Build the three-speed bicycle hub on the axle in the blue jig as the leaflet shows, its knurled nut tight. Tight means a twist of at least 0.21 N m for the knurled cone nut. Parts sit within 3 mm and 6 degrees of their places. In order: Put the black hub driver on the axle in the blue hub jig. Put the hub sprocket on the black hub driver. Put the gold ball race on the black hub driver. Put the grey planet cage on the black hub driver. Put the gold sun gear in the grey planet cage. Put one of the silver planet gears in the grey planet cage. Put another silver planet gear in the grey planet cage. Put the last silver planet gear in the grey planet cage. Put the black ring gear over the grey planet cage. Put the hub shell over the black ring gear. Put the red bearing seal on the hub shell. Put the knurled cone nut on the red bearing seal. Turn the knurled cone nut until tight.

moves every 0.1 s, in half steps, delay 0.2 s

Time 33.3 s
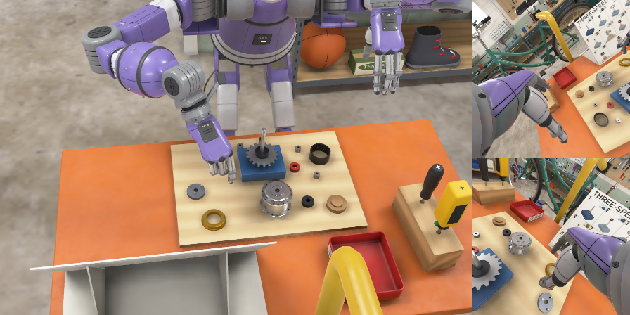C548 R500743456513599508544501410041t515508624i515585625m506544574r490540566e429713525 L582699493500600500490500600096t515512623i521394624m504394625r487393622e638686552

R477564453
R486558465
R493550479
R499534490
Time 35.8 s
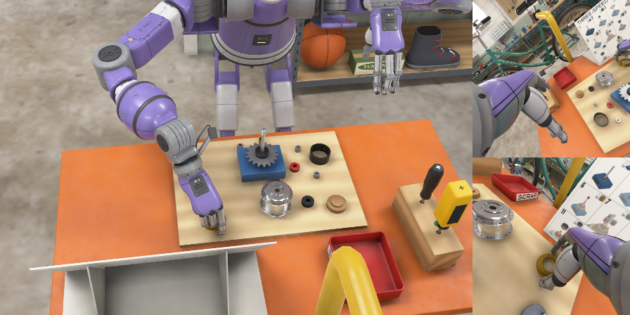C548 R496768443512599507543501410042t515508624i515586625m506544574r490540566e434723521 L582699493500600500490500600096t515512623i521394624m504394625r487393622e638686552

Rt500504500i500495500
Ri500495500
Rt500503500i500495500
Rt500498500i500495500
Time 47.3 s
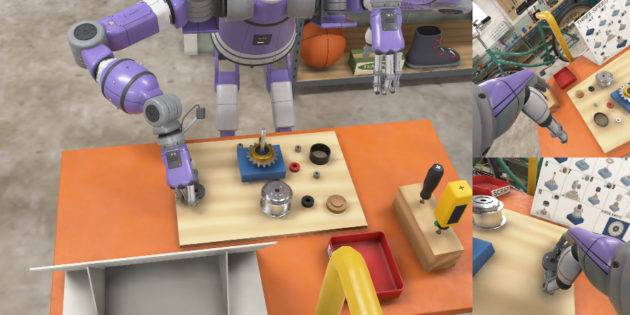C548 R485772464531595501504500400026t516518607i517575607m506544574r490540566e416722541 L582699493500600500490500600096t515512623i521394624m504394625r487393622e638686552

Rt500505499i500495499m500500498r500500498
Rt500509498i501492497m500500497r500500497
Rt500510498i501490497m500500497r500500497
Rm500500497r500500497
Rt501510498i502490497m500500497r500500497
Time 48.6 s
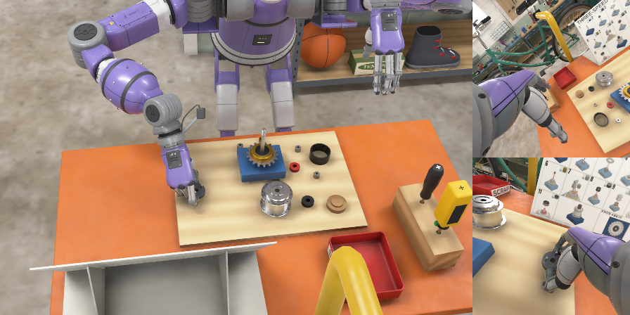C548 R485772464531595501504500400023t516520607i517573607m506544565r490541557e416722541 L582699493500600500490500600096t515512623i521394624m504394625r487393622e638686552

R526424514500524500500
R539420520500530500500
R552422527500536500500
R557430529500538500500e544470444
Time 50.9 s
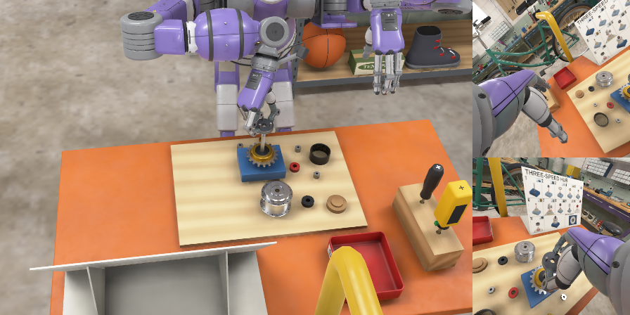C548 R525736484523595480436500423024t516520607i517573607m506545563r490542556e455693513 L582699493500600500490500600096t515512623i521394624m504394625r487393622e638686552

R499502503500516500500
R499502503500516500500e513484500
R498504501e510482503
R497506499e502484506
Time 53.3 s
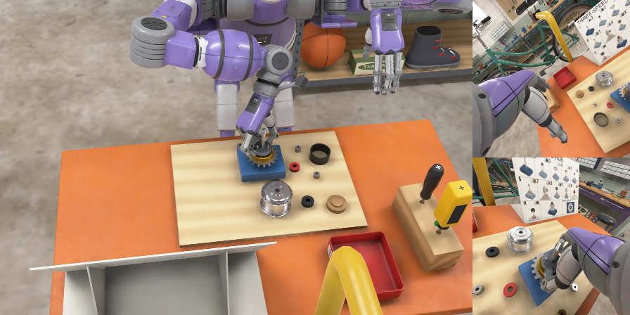C548 R524756484521595478428500431023t517520607i517572607m506545563r490543555e460696511 L582699493500600500490500600096t515512623i521394624m504394625r487393622e638686552

Rt500499500i500501500
Rt500498500i500501500
Rt499498500i500502500
Rt498498500i500502500
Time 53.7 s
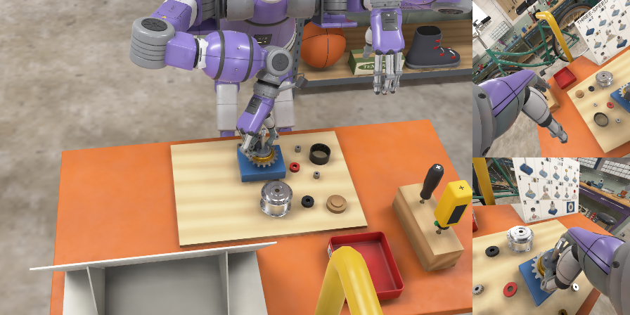C548 R524756484521595477428500431025t517519607i517573607m506545563r490543555e460696510 L582699493500600500490500600096t515512623i521394624m504394625r487393622e638686552

Rt498496502i499505501m500500502r500499502
Rt498496502m500499506r500499505
Rt500497501m500498507r500498508
R501502502m500499507r500498506
Rt500498500m500500506r500499505 Li499500500m500507500r500502500
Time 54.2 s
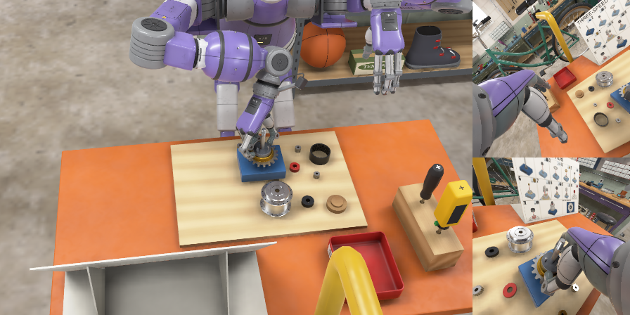C548 R524756484521595477428500431030t516515608i516578608m506544565r490542557e460696510 L582699493500600500490500600096t515512623i521394624m504394625r487393622e638686552

Rt500501500 Li497500500m500533494r500520501
Rt500501499r500500502 Li495500500m501555473r501552487
Li495500500m502550457r502562457
Lm502527461r502541447
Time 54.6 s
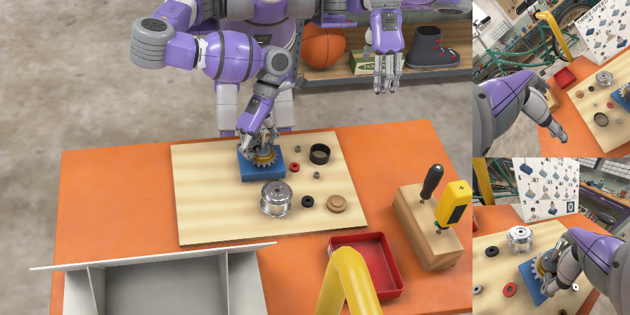C548 R524756484521595478428500431032t516514608i516579608m506543573r490540565e460696510 L582699493500600500490500600096t515512623i520394624m504406625r488399622e638686552

hold
Lm500503492r501501487
Lm500500495r500500495
Lr500500497
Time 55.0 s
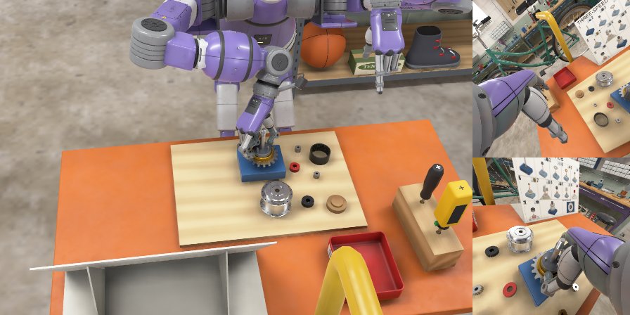C548 R524756484521595477428500431031t516515607i516579608m506543574r490540566e460696510 L582699493500600500490500600072t515512623i515395624m506456580r490460571e638686552

hold
hold
hold
R495494504500498500500 L492506503t500495502i500511502
R489490510500496500500 L485516505501498502500t500489502i500517502
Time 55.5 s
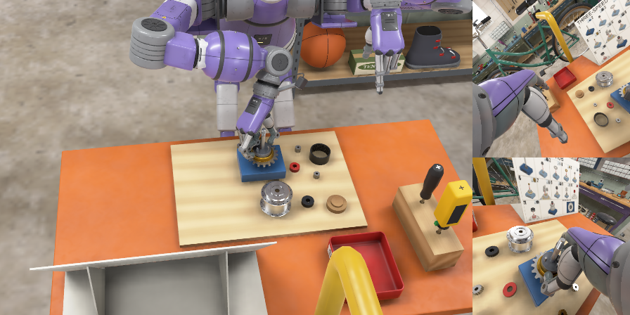C548 R524756484521595477428500431031t516515607i516579608m506543574r490540566e460696510 L582699493500600500490500600072t515512623i515395624m506456575r490460566e638686552

R483482519500492500500 L472528512499496503500t500489501i500516501
R476474523500490500500t499499502i499502502 L463536515499494504500t500488500i500511500
R464464530502482499500 L455542518500492506500t500490500i500511500
R453454535503474501500e423472546 L453544518500492506500t500489500i500511500
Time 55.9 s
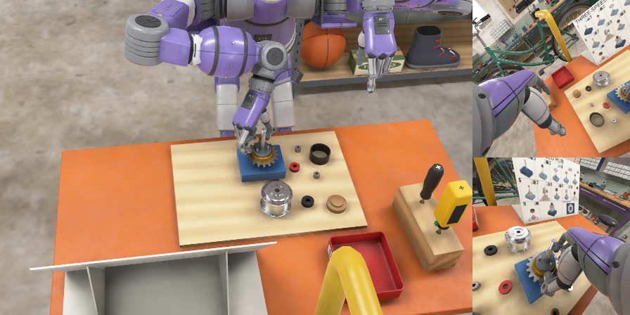C548 R522753487522595478431500428031t516515607i516579608m506543574r490540566e457695512 L578703495499600499488500599052t515501625i515412626m506456575r490460566e637687551

R447448535501468502500 L452542521498490507500t500489500i500511500
R443446532501466502500 L452542521498490507500t500490500i500512500
R440446523503464501500 L450542521499490509500t500491500i500508500
R441450512503462501500 L450540521499490509500t500491500i500506500
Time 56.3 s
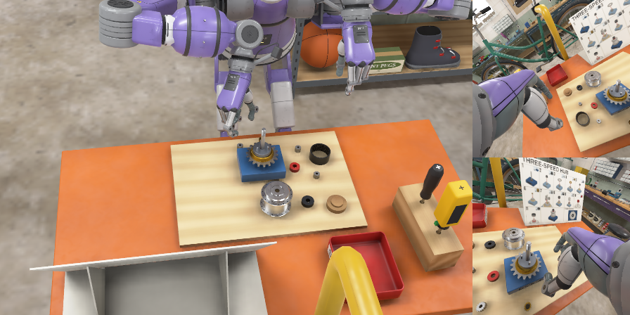C548 R512744494525595483446499416033t515514609i515581610m506543574r490540566e442690520 L568712499494600498481500598032t515488625i515425626m506456575r490460566e635688548

R439456502501462502500e414544581 L453538523499488509500t500490500i500504500
R436460493501462502500 L452538525499488509500t500498499i500505499
R432470481501462502500 L450536526499488509500t501487497i502516496m500500498r500499498
R431476473501462502500 L448536527498488507500t500496500i499500500m500501500r500499500e460486469
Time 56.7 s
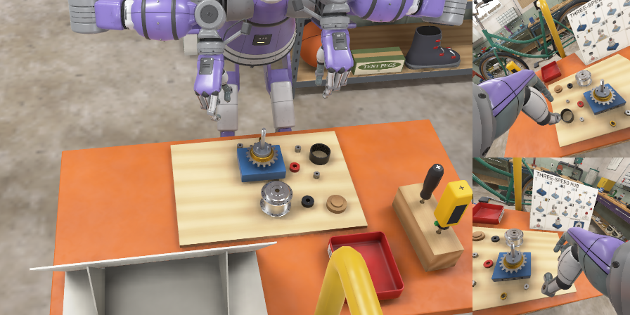C548 R499733497528596491471500404033t515514609i515581610m506543574r490540566e421695538 L558721504488599496473500596017t515477625i515433626m506456575r490460566e631688542

R428486468501462502500 L448536527498486507500t500492499i500505499m500500499r500500499e455486467
R427496466499464503500 L450536526497486510500t499502501i499492502m500500501r500500501
R422506465499464503500 L453540523497488510500
R421514468499466503500 L459546516496490508500r500500501
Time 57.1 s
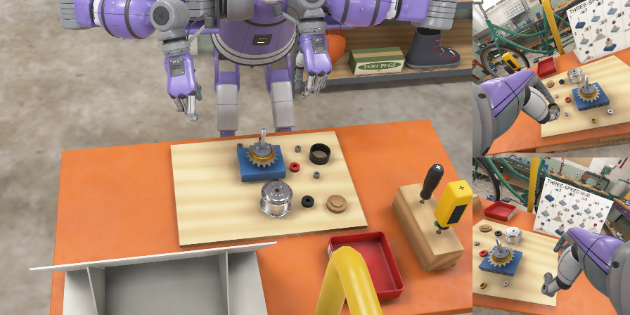C548 R484729491528596500498500400033t515514609i515581610m506543574r490540566e410704553 L546729509483598493464500593006t516469624i516440624m506456574r490459565e622686536

R425518473499470503500 L465552508498490507500
R431520479499476503500 L468558500498490507500
R442520486501484502500 L473564497498490507500
R454516490 L477562495496490506500e466530474
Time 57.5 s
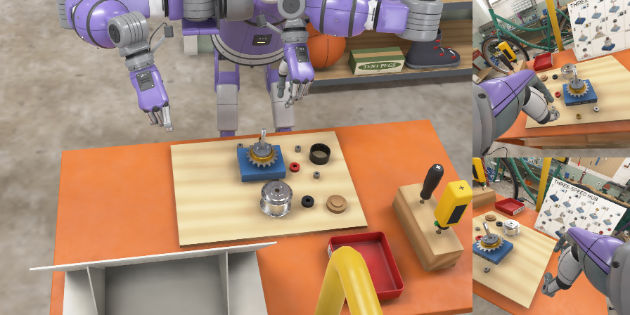C548 R468732485526596506522500402033t515514609i515581610m506543574r490540566e406709562 L537739512478597489457500590011t515472624i515435626m506456574r490460566e612688528

R468512494 L478562493496492506500e469530477
R482508498 L480560492498494505500
R491504499 L484558491499494503500
R496502499500498500500 L487550492499496503500
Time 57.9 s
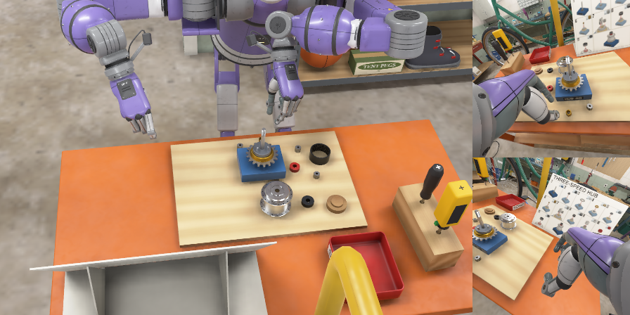C548 R459735483525596507527500404033t515514609i515581610m506543574r490540566e405711565 L532752510474596485451500587011t515472624i515435626m506456574r490460566e605695522

R500500500 L489534493
L494520496
L497508499
hold
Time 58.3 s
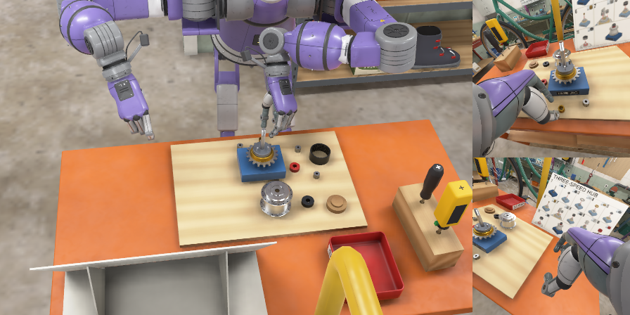C548 R458735483525596507527500404033t515514609i515581610m506543574r490540566e405711565 L530762509473595484449500586011t515472624i515435626m506456574r490460566e600703519

hold
L500500500
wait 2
L495506498
L492512494
L489518491
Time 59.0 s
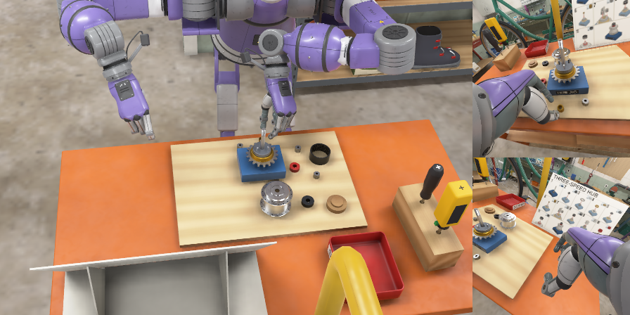C548 R459735483525597507527500404033t515514609i515581610m506543574r490540566e405711565 L529762509473595484449500586011t515472624i515435626m506456574r490460566e600703519

L489520491
L490518495e488506496
L494512496t500497500i500504500e493500498
L497506499t500495500i500506500
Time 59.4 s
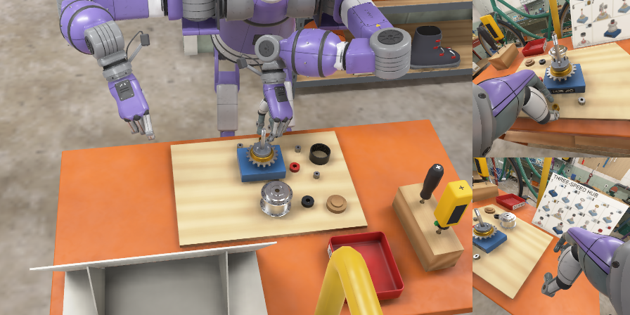C548 R459735483525597507527500404033t515514609i515581610m506543574r490540566e405711565 L527766507473595484449500586011t515472624i515435626m506456574r490460566e598706518

Lt500495500i500506500
Lt500496500i501506500
Lt500496500i501507500
Lt500498499i501505498
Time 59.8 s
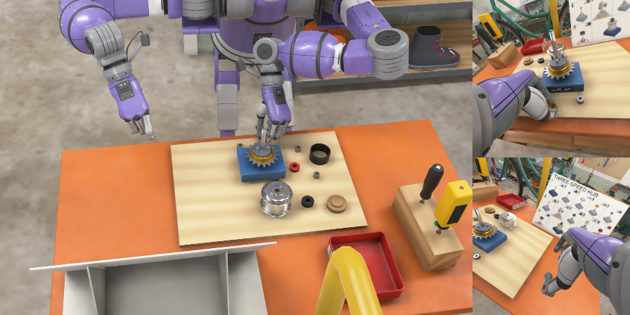C548 R459735483525597507527500404033t515514609i515581610m506543574r490540566e405711566 L526767507473595484449500586005t515468624i515440626m506456574r490460566e596706518

Lt501493498i501508497m500500497r500500497
L500500500
Lt501490498i501507498m500500497r500500497
Lm500500497r500500497
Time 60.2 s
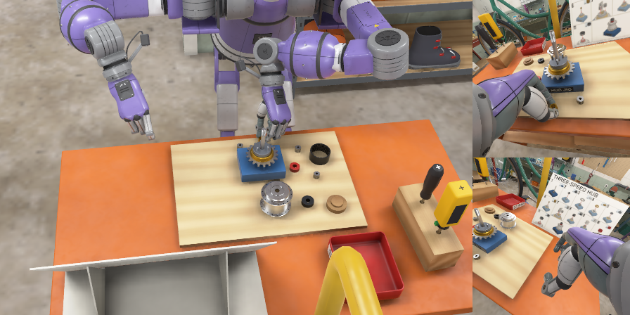C548 R459735483525597507527500404033t515514609i515581610m506543574r490540566e405711566 L526767507473595484449500586003t515468624i516443626m506456573r490459565e596706518

Lt501492498i501508498m500500497
Lm500500497r500500497
hold
L500498500m500500497r500499497
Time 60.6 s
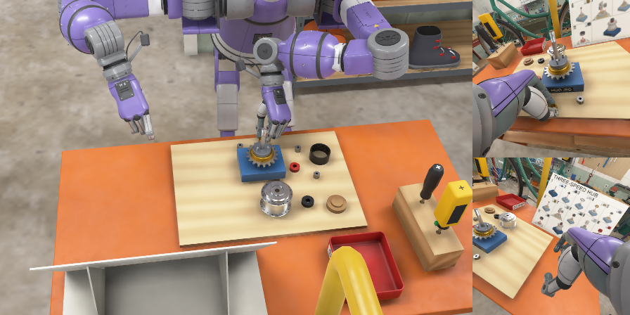C548 R459735483525597507527500404033t515514609i515581610m506543574r490540566e405711566 L526767507473595484449500586003t515467625i516442626m506456569r490459561e596706518

L500490500500502500500
L500478500500506500500
L501460497500514500500m500500498r500499499
L501442496500522500500
